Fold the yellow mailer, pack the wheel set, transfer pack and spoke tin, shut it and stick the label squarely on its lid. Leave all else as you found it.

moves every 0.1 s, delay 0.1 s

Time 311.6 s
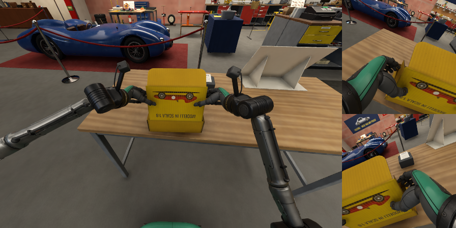C544 R531579353429560537552508585062t515508624i522585626m504585625r487585622l472588610e574600248 L476579356570565530547488413062t515492624i520416625m504415625r487414621l472412610e389561266 E502535

R499504510484499491500 L502505510486501508500
R499505510485498491500 L501505510486501508500
R499506510485498492500 L501506510485502508500i500500501
R499506510484498493500t500502501 L502507510485502507500t500498501
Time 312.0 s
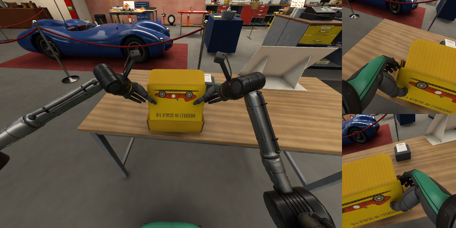C544 R532581356438576520553521582063t515507624i521585625m504585625r487585622l472588610e573592263 L476581359562578513548475416063t515493624i521415625m504415625r487414621l472412610e397559276 E502535

R499507510484498493500 L501508510485502506500
R498508510484498494500e496477526 L501509510485501505500i501500500
R499510510483498496500t499500500i501500500l500501499e499475524 L501510510484501504500t500496500m500501500r500502500l500501500
R501512510483499498500t500505500i500497500m500499500r500495500l500496500e499474522 L500512510484501503500t500492500i500503500m500502500r500505500l500505500
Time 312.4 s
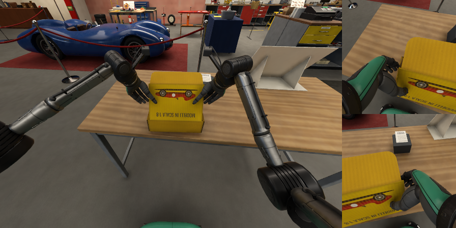C544 R531585360445584499553536577063t515508625i521586625m504585625r487585622l472588610e571583275 L477584362555583492549461422064t515493625i521414626m504415625r487414621l472412610e406556285 E502535

R501513510483500499500t500507500i500495500m500498500l500495500e495475520 L500513510484500502500
R500514510483500500500e493475519 L499513508485499502500t500494500
R501512509485501499500r500498500l500498500e495475517 L498510506489498503500m500501500e519489511
R504506505491504495500i500496500m500499500e501480512 L496504503495496506500t499494500i500504500m500501500r500501500l500501499e509489507
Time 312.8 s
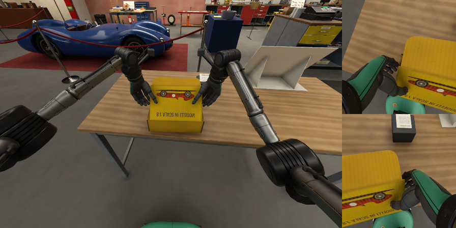C544 R532590363446581476553554565060t515509625i521585625m504584625r487581622l473583610e569572284 L477590365552580471550444434060t516491625i521415626m504417625r487419621l472417610e417553292 E502535

R506499500498505492500t501507499l500499500e507489504 L495497499501495507500t499493500m500502500r500502500
R505492493505504493500e512503496 L496491493506497506500t499502499i500497499m500498500r500495500l500495500
R502486489511503496500t500505500m500499500r500498500l500498500e515512490 L498486490511498504500t500504499i500496500m500497500
R500485488513502497500i500497500m500497500r500497500l500497500 L499485489512498502500i500497500
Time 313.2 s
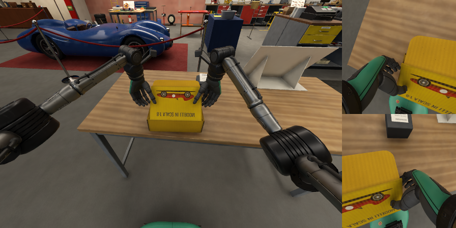C544 R534590363452584475561553559057t516511624i521584625m504583625r487580622l473582610e571567286 L475589365547584473558448437055t515487625i521418625m504417625r487419621l472416609e418550293 E502535

R500485488513501497500t499502500r500497500 L499484488512499502500l501499500
R500485488512501497500l500498500 L499485488512499503500
R500486489510501497500t500501500i500498500r500498500 L499487490510499502500
R500492493506501498500t501501500l500498500 L500493495506499501500
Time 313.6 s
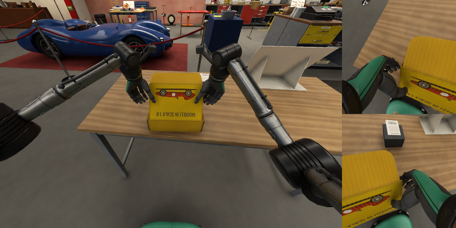C544 R534584359456589493565537566053t515513624i521582625m504580625r487577622l473579610e577572281 L474583360543590491561463430062t515492624i521415626m504415625r487415621l473412609e409550289 E502535

R500498498m500499500 L500498499
Rr500499500
hold
Rt500501500
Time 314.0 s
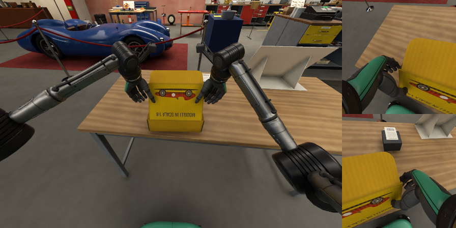C544 R534582357457590498566532567053t515513624i521581625m504579625r487575622l473577610e579573280 L474581359542590496562468429062t515492624i521415625m504415625r487415621l473412609e407550287 E502535

Li500499500m500499500r500499500l500499500
R509493500 L488490500500501500500t500506500i500494500m500494500r500493500l500494498
R521484500 L473477500502501501500t500512500i500488500m500488500r500488500l499490496
R524475499m500503500r500507500l500509500 L473472498506503502500t500516500i500488500m500484500r500485500l499489495
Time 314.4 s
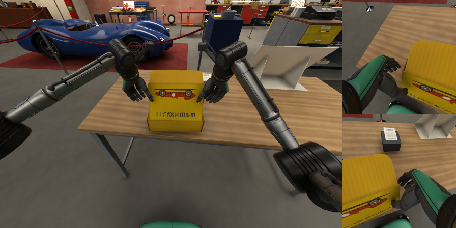C544 R537580357458591498566533567052t515513624i521580625m504579625r487575622l473577610e579573280 L470578359542591496562468428070t515495624i521411626m504411625r487410622l473409608e406549287 E502535

R519470498t500495500i500505500m500506500r500511500l500510500e512483505 L484475494511506504500t500514499i500488499m500486500r500487500l500491496
R512466499e514475508 L494479493514508505500i500492499l500493497
R506465500l500503500e513470510 L499482494515508505500l499494497
R502474500e508477507 L500484494515508505500l499496498
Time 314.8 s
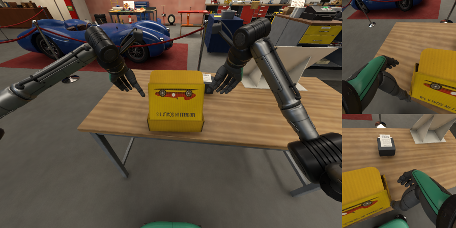C544 R544567357457590498566532568060t515509624i521585625m504585625r487585622l473587610e585565282 L464568358537593508556485419096t515511623i521395625m504395625r487395622l473399604e398546282 E502535

R500488500 L500485493514508505500
L500485493514508505500
L500485493514507505500
L500485494515507505500
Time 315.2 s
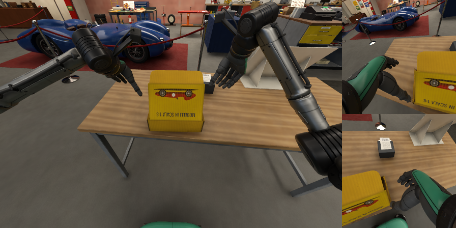C544 R544562357457590498566533567062t515508624i521585625m504585625r487586622l472588610e587560284 L464561356531592525547508412096t515512623i521395624m504394625r487395622l472396602e392545277 E502535

L500485494515508505500e487495486
L500485493514508505500
L500485493514508505500
L500486493515508505500
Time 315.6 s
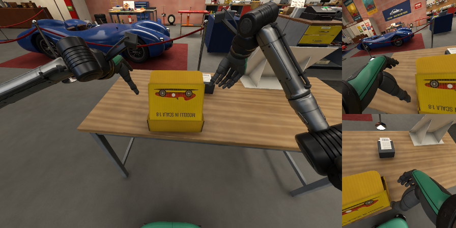C544 R544562357457590498566533568062t515508624i521585625m504585625r487586622l472588610e587560284 L464554353528587541535531412096t515512623i521395624m504394625r487395622l472396602e387543271 E502535

L499485494515507505500
L499485494515507505500
L500485494515508505500
L500485494514508505500
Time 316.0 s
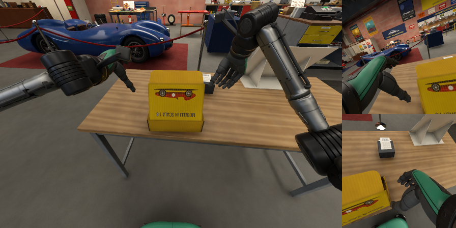C544 R544562357457590498566533568062t515508624i521585625m504585625r487586622l472588610e587560284 L463548351527578557522553418096t515512623i521395624m504394625r487395622l472396602e382543265 E502535

L499486494514508505500
L499490495510505503500
L500496498504502501500
L501499500
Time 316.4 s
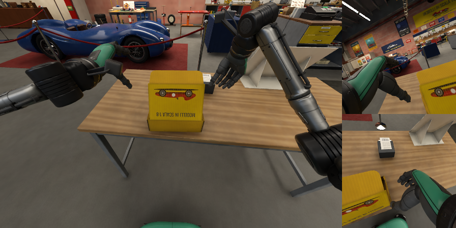C544 R544562357457590498566533568062t515508624i521585625m504585625r487586622l472588610e587560284 L463542350528569567511567427096t515512623i521395624m504394625r487395622l472396602e379542258 E502535

hold
hold
B503500493
B508499477
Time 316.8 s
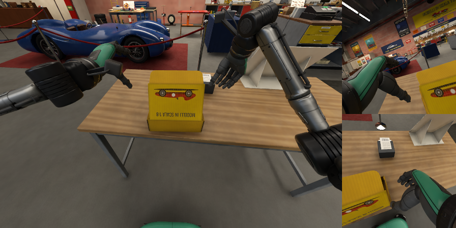C544 R544562357457590498566533568062t515508624i521585625m504585625r487586622l472588610e587560284 L463542350528569567511567427096t515512623i521395624m504394625r487395622l472396602e379542258 E502535

B515498460
L502502503500500500500 B519498450
B518498451
B514498461
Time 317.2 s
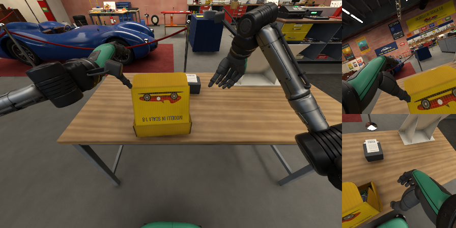C544 R544562357457590498566533567062t515508624i521585625m504585625r487586622l472588610e585560284 L463543350528569567511567427096t515512623i521395624m504394625r487395622l472396602e378542254 E502535

B507499479
hold
hold
hold
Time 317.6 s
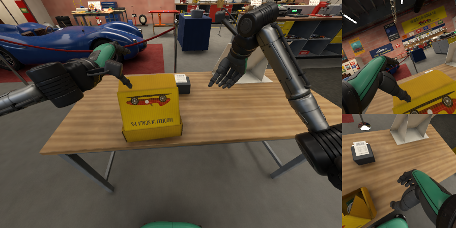C544 R544562357457590498566533568062t515508624i521585625m504585625r487586622l472588610e587560284 L463542350528568567511567427096t515512623i521395624m504394625r487395622l472396602e379542258 E502535

hold
hold
hold
hold
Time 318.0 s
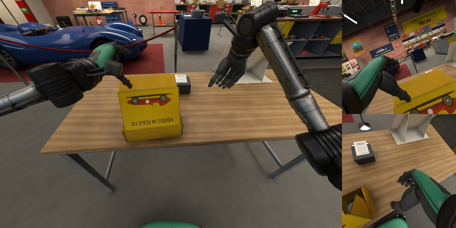C544 R544562357457590498566533567062t515508624i521585625m504585625r487586622l472588610e587560283 L463543350528569567511567427096t515512623i521395624m504394625r487395622l472396602e378542258 E502535

hold
hold
R489517491505501500500e511509490 L500512500
R477534481510502500500e516522480 L500524500
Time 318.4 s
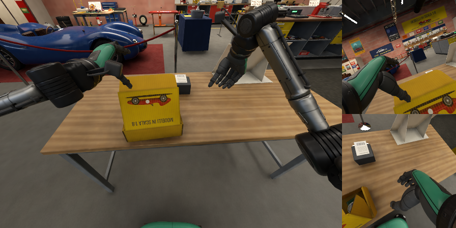C544 R542565356458591501567530568062t515508624i521585625m504585625r487586622l473588610e589561282 L463545350528568567511567427096t515512623i521395624m504394625r487395622l472396602e379543257 E502535

R472542477511502501500e512530476 L500528499
R472540477512502501500 L500526499
R472541477512502501500 L499517500
R472541478511502501500 L500506500
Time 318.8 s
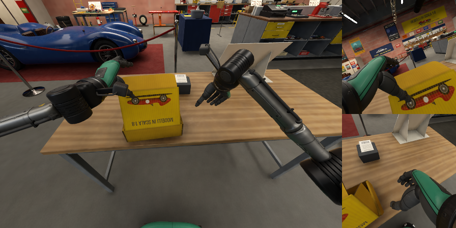C544 R532580348457589516568520570062t515508624i521585625m504585625r487586622l472588610e592571274 L463555350528568567511567427096t515512623i521395624m504394625r487395622l472396602e378545256 E502535

R473541478511502500500
R474538479511501500500
R484523487507501501500
hold
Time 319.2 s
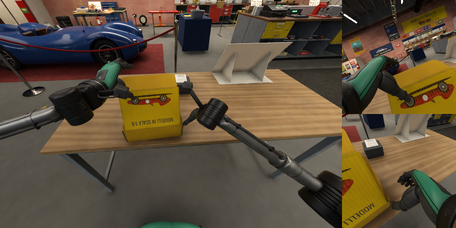C544 R520597339457585531570509571062t515508624i521585625m504585625r487586622l472588610e591581265 L463555350528568567511567427096t515512623i521395624m504394625r487395622l472396602e378546256 E502535

R500501500500500500500
R500500500
hold
R499500500 L503500500
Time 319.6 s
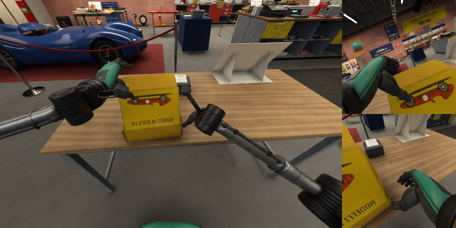C544 R520598339457584532570508571062t515508624i521585625m504585625r487586622l473588610e591583263 L463555350528568567511567427096t515512623i521395624m504394625r487395622l472396602e378546256 E502535

R491507498e495501503 L520501503
R482515496500501500500e489505504 L539503506
R481517498498503499500e481507506 L549504507
R483515500497506498500 L549505507
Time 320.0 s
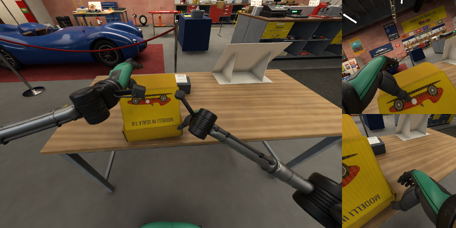C544 R515602338458585532571508570062t515508624i521585625m504585625r487586622l473588610e589584264 L474556352528569567511567427096t515512623i521395624m504394625r487395622l472396602e384550264 E502535

R486512501496509496500 L544507505
R489510502495511495500 L537511503500501501500e530513524
R493505502 L522517502e517509512
R497502501499502499500 L508520501e506508501
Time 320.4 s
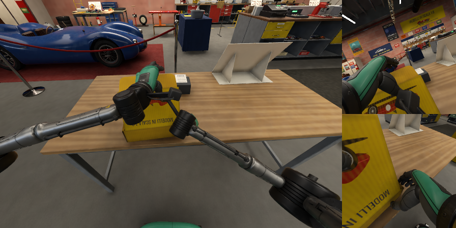C544 R510607339467589532580509559062t515508624i521585625m504585625r487586622l473588610e577586269 L492560354528569567510567427096t515512623i521395624m504394625r487395622l472396602e399558278 E502535

L501514500
L500505499
Rt501500500
hold
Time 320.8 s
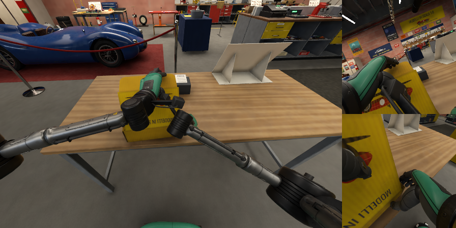C544 R509607339467589532580508559062t514508624i521585625m504585625r487586622l473588610e576586269 L493565354528569567510567427096t515512623i521395624m504394625r487395622l472396602e400560279 E502535

hold
L500499500
L500498500
hold
hold
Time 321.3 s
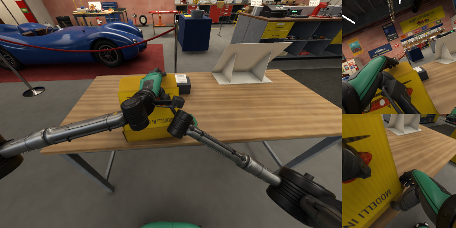C544 R509607339467589532580508559062t515508624i521585625m504585625r487586622l473588610e576586269 L493565354528569567510567427096t515512623i521395624m504394625r487395622l472396602e400560279 E502535

hold
Rt501501500 L500501502496500499500t500495501i500505501m500505500r500506500l500504502
L499503504492500498500t500490501i500511501m500511500r500511500l501508504
L499503504490500498500t500488501i500513500m500512500r500512500l501507504
L499504504489500499500t500488500i500511500m500512500r500512500l500506503
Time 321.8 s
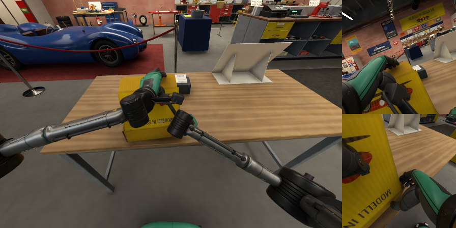C544 R509607339467589532580508559062t515508624i521585625m504585625r487586622l473588610e576586269 L493566355529572563511563423091t515506624i521402626m504400625r487400621l472400605e400559279 E502535

L500505504489500499500t500488500i500510500m500512500r500513500l500508503
L500506504489500498500t500495500i500505500m500499500r500499500l500510502
L499505504489500498500t499500500i500504500r500496500l500504501
L499505505488500499500t500493500m500503499r500502500l500504500
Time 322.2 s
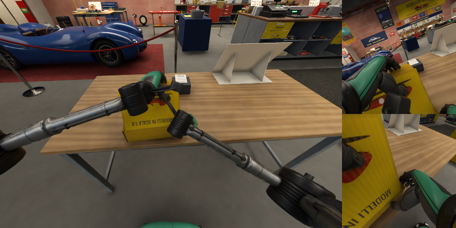C544 R509607339467589532580508559062t515508624i521585625m504585625r487586622l473588610e576586269 L493568356531581550512549414066t515494624i521415626m504411626r487410621l473412609e401558281 E502535

L499507506486499499500m500506500r500502500l500502500e504492507
Rt502501500 L499509506485499498500m500506500
L499510506484500498500t500495500i500503500m500507500r500502500l500501500
L499510506485500498500t500496500l500503500
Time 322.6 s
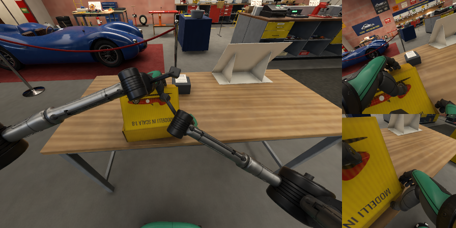C544 R509607339467589532580508559062t515508624i521585625m504585625r487586622l473588610e576586269 L492571358533588534514531406060t515488624i521417626m504409625r488408621l473415609e403555283 E502535

L499509506486500498500t500496500i500504500m500507500l500504500
L499509505486500498500r500502500l500501500
L499510504486499498500l500501500
Rt501500500 L500511504487499498500r500502500
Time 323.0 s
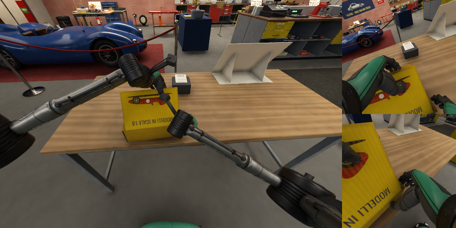C544 R509607339467589532580508559062t515508624i521585625m504585625r487586622l473588610e576586269 L492575360536592514514510401053t515484624i521418626m504413626r488410621l473417609e406554286 E502535

L500511504488500498500t500506500i500499500r500506500l499497500
L499510503488500499500i500498500m499504500
L499510503489500499500m499505500
L500509503490500499500r500504500
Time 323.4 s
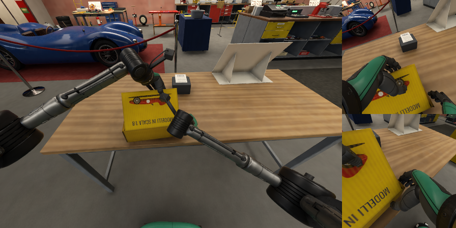C544 R509607339467589532580508559063t515508624i521585625m504585625r487586622l473588610e576586269 L492579361538592495514489402057t515488624i521417626m504415625r488414621l472414609e411554288 E502535

Rt502502500 L500509502490500499500
L500508501491499499500m500504500r500504501
hold
L500504499497500500500
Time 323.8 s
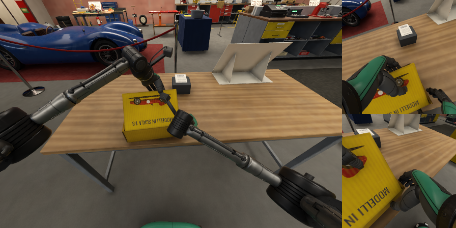C544 R509607339467589532580508559062t515508624i521585625m504585625r487586622l473588610e576586269 L492581362540590484514477404057t515489624i521417626m504417625r488416621l472414609e414554290 E502535

L499508502494500499500
L499514506489500499500e511498505
L499517508488500499500
L499516509489499499500m500501500
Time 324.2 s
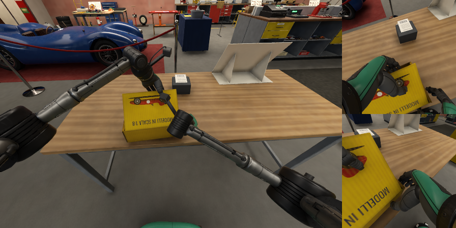C544 R509607339467589532580508559062t515508624i521585625m504585625r487586622l473588610e576586269 L492584363541588476513468406057t515489624i521417626m504418625r488417622l472414609e417553291 E502535

Rt502502501 L499517508490499499500r499501500
L499516507492500499500m500500499r499500499
L499511504t500498500m500499499
hold
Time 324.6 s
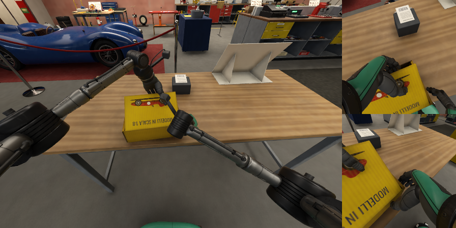C544 R509607339467589532580508559062t515508625i521585625m504585625r487586622l473588610e576586269 L491590366543582463512454412059t515491624i521417626m504418625r487417622l472414609e423553294 E502535

Rt503502500 Lt500496500r500501500
R500500500
Lt500499500i500496500m500497501r500498500l500497500
L500501502505499501500t500506501i500491500m500490501r500491500l500492499
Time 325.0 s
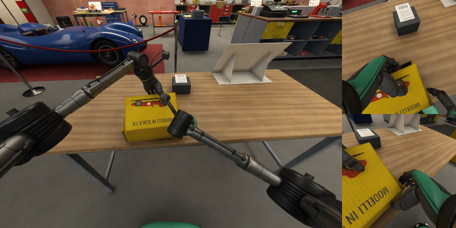C544 R509607339467589532580508559062t515508625i521585625m504585625r487586622l473588610e576586269 L491591367543582462512453412061t515492624i521416626m504416625r487415621l472413609e424553294 E502535

L499500503511499502500t500514500i500486500m500483500r500488500l500489497
Rt502502499 L499500503516500503500t500520498i500484499m500478499r500480499l500488495
L499500504518500503500m500487499r501482499l500492496
L499500505518500503500t500505499m500497500r500493500
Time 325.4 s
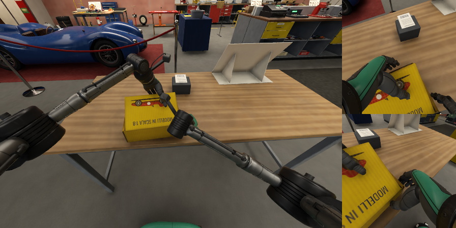C544 R509607339467589532580508559061t516509624i521585625m504585625r487586622l473588610e576586269 L491591368541588477513470406096t515509624i521398625m504395625r487396621l472400605e420555292 E502535

L499501504517500502500t500499500m500503500r500502501
L500502504514500501500t500497501r500504501
Rt499499500 L499506504512500502500t499494502e492503495
L500510505511500502500t499491503
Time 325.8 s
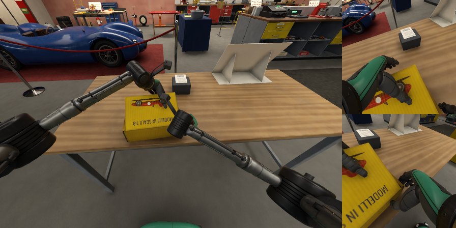C544 R510607339467589532580508559060t517510624i521585625m504585625r487586622l473588610e576586270 L490591371539592498514492401096t516517621i521396625m504396625r488395622l472399604e414557289 E502535

Rt498498501 L500510505510500502500t498491503
L499509504509500501500t499490503
L499508504508500501500t498491503
L499508504506499501500t498492502
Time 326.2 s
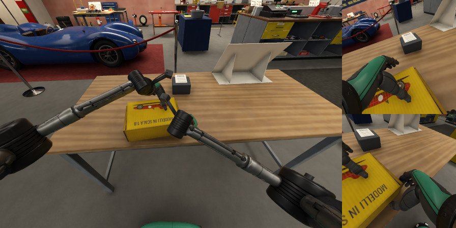C544 R509607339467589532580508559062t515508625i521585625m504585625r487586622l473588610e576586269 L490594374536592512513507401096t516510624i521396625m504396625r488395622l472399604e412560287 E502535

L499508504
L499505503502500501500t498493502
hold
hold
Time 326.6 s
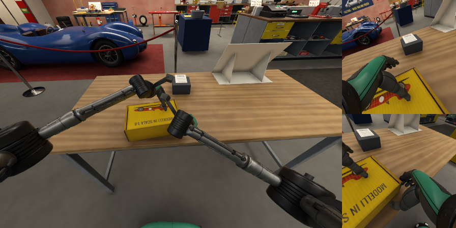C544 R509607339467589532580508559062t515508625i521585625m504585625r487586622l473588610e576586269 L490596374536592515514510401096t515509624i521396625m504396625r488395622l472399604e412561286 E502535

R502499499t500499500r500499500l500502499 L499500501t498495501
R510493495t500505500i500494500m500494500r500494500l500497500 L498487501
R519485492t500510500i500489500m500488500r500488500l500491500 L495473500
R525471495t500510500i500488500m500488500r500488500 L484465497t500503499
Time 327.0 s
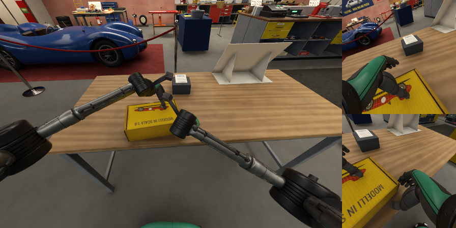C544 R512605338467589532580508559056t515510625i521582625m504581625r487582622l473584611e578586268 L490592374535592515514510402093t514504625i521396625m504396625r488395622l472399604e412560286 E502535

R528460501t500510500i500488500m500489500r500489500l499496498e517486505 L472465494t501506499e477483492
R524452504t500510500i500495500m500495500r500495500l499494499e513483511 L468462494
R518450504t500504500i500496500m500496500r500496500l500492500e506482515 L471460495
R511450502t500505500l500495500e504476520 L483458496
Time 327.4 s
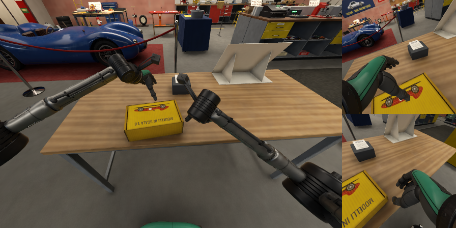C544 R523587338467589532580508559031t515523625i521569626m504569625r487570622l472575609e585581270 L478576372535592515514511402096t514509624i521396625m504396625r488395622l472399604e404553284 E502535

R504450501t501508498i500494499m500498500l500497500e514452528 L494454499
R502449500t500503499i500498500m499500500l500498500e522432529 L499451500
R502447500i500501500e519428523 L500449500
R501446500e511434516 L500448500
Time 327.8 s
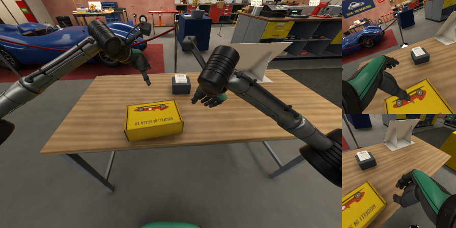C544 R525563338467589532580508559024t515528624i521566625m504568625r487568622l472570609e592555283 L475553371535592515514511402096t514510624i521396625m504396625r488395622l472399604e402543286 E502535

R500447500499500500500e505441510 L500448500
R500464499e501462505 L500448500
R500485499e501485501 L501448500
L501449500500499500500
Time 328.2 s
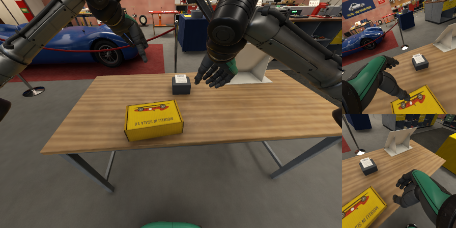C544 R525547338468589532581509559026t515527624i521567625m504568625r487568622l473570609e593538285 L475534372535592515514511402096t514510624i521396625m504396625r488395622l472399604e406536289 E502535

R501500501 L501449500
L500466500
hold
hold
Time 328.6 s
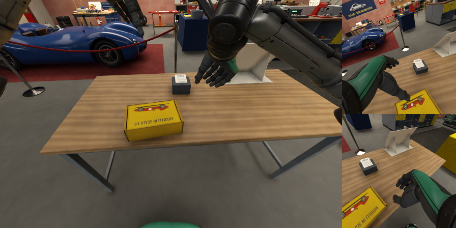C544 R525547338467589531580509559026t515527624i521567625m504568625r487568622l473570609e593538285 L475516371535592515514510402096t515510624i521396625m504396625r488395622l472399604e412526292 E502535

R499500500
L500500500
hold
hold
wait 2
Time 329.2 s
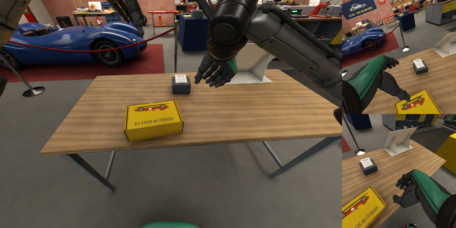C544 R525547338467589531580509559026t515527624i521567625m504568625r487568622l473570609e593538285 L475517371535592515514511402096t515510624i521396625m504396625r488395622l472399604e412526292 E502535

B501500501
B504499506
B509497513
B514495522
L501501502 B519494529
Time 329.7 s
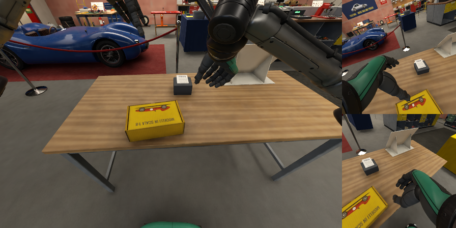C544 R525547338467589532580509559026t515527624i521567625m504568625r487568622l473570609e594538286 L475516371535592515514511402096t515510624i521396625m504396625r488395622l472399604e412526292 E502535

B523493536
B527493542
B531492548
B533491552
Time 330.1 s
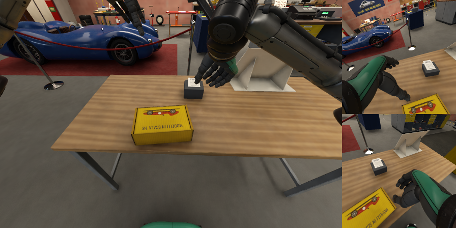C544 R525547338467589532580509559026t515527624i521567625m504568625r487568622l473570609e592538289 L475516371535592515514511402096t515510624i521396625m504396625r488395622l472399604e411526292 E502535

B535490555
B537490557
L500500500 B538490558
B537490557
